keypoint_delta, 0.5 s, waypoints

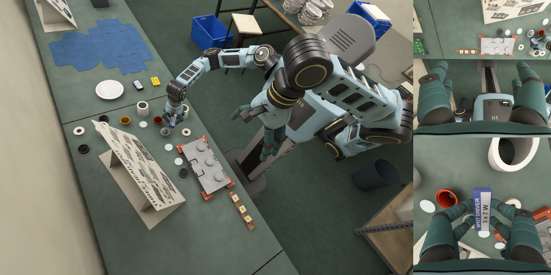R -6 868 627, -1 100 0, 100 1 -10, 24, tips 19 -20 130, 19 20 131, -19 20 131, -19 -20 131. L 203 404 276, 0 100 0, -50 0 86, 112, tips 19 66 131, 19 -66 131, -19 -66 131, -19 66 131. Base. Camera 944, 17 84 52, 98 -19 0

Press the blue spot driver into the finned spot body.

R604497313519501483486500513t500520492i500469484m500469484r500531485 L500500499501500501501500501 B500500500
